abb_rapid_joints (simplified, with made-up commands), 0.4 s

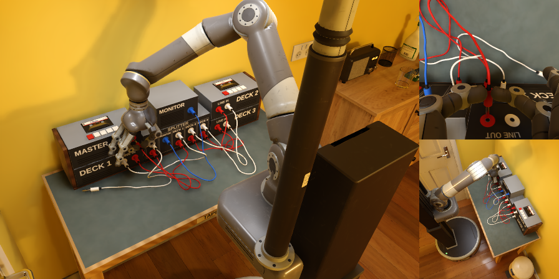R joints 20 48 53 103 -62 61 -53, 576 197 144, 0 5 -100, 0 100 5, 5, tips 0 -15 157, 30 94 176, 0 13 159, -30 95 176. Torso joints 804. Camera -363 570 996, 63 -45 -63, -55 -83 4
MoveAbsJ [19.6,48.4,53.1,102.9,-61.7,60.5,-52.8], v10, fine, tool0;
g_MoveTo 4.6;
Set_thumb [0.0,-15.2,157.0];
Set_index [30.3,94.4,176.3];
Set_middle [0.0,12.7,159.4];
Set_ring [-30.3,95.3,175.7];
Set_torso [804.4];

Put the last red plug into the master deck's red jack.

MoveAbsJ [18.9,49.3,52.5,101.1,-61.8,61.2,-53.9], v30, fine, tool0;
g_MoveTo 0.0;
Set_thumb [0.0,0.2,146.6];
Set_index [30.3,94.2,176.8];
Set_middle [0.0,-13.3,141.8];
Set_ring [-30.3,95.6,175.7];
